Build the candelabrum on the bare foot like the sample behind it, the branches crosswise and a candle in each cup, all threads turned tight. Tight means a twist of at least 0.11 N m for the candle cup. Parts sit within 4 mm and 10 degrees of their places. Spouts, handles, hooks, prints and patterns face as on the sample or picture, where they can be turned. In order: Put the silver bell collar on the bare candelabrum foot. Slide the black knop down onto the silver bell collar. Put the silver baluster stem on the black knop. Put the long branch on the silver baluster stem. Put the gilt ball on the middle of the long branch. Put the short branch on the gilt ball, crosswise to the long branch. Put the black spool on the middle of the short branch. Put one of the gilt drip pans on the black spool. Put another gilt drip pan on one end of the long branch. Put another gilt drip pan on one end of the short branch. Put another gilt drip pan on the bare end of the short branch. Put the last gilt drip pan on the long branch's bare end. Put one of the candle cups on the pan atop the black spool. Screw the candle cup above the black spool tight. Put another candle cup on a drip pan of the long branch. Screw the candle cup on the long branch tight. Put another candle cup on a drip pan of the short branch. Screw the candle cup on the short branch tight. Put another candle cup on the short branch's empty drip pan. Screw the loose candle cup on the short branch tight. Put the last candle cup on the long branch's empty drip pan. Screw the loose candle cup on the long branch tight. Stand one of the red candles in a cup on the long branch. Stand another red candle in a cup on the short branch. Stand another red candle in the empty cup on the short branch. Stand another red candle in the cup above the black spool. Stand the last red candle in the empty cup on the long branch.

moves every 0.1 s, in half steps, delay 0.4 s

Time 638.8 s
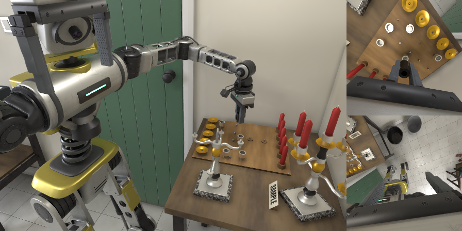C530 R464533338501600500454500411110e404507310 L561632466500600501480500598022e506569512

L451440408e542486453
L448444405e541482444
L448448405e543478436
L448456408e541486430
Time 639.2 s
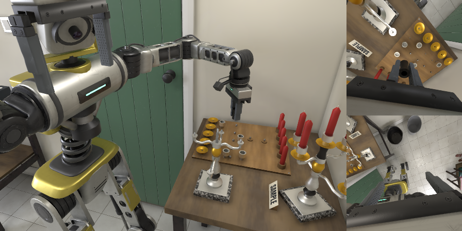C530 R464533338501600500454500411110e404507310 L551617446500600500480500598022e512567507

L449468414e536486429
L458484432
L470496451
L481504469
